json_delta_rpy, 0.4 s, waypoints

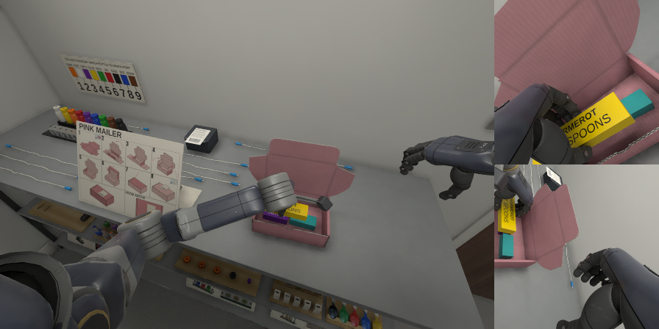R 522 -251 1180, 25 -10 -96, 64 77 9, 65, tips 15 6 124, 20 87 125, 4 86 125, -13 87 122, -28 89 109. L 529 30 978, 5 1 -100, -100 0 -5, 35, tips 14 -20 124, 22 -69 126, 5 -70 125, -12 -70 122, -28 -80 110. Base. Head 16 43. Camera 114 22 1526, 70 20 -68, 28 -96 0

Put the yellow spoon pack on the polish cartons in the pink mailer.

{"right": {"position": {"x": 0.1, "y": -0.6, "z": 0.2}, "thumb": {"thumb_x": -0.1, "thumb_y": 0.1, "thumb_z": 0.0}, "index": {"index_x": 0.0, "index_y": 0.5, "index_z": 0.0}, "middle": {"middle_x": 0.0, "middle_y": 0.2, "middle_z": 0.0}, "ring": {"ring_x": 0.1, "ring_y": 0.2, "ring_z": 0.0}}, "left": {"position": {"x": 39.5, "y": -36.6, "z": -48.3}, "rotation": {"roll": -0.1, "pitch": -1.4, "yaw": 1.9}, "grip": 0.21, "thumb": {"thumb_x": 4.1, "thumb_y": -44.0, "thumb_z": -18.1}, "index": {"index_x": -1.9, "index_y": 26.5, "index_z": -9.3}, "middle": {"middle_x": 0.0, "middle_y": 13.7, "middle_z": -5.2}, "ring": {"ring_x": -0.2, "ring_y": 6.0, "ring_z": -1.4}, "little": {"little_x": 0.1, "little_y": -0.7, "little_z": 0.0}}}
